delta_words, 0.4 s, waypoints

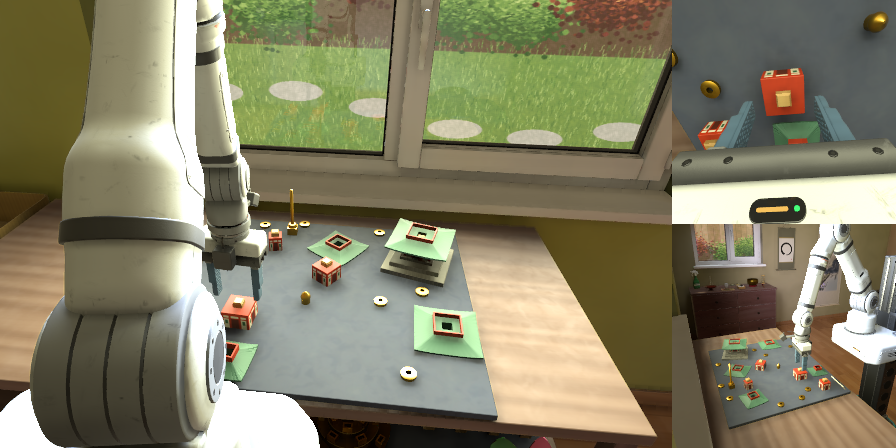R -168 516 624, 0 100 0, 99 0 -17, 65. Base. Camera 600, 1 51 86, 100 -2 0

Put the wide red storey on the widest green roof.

R down 46 tipaway 0 B500500500
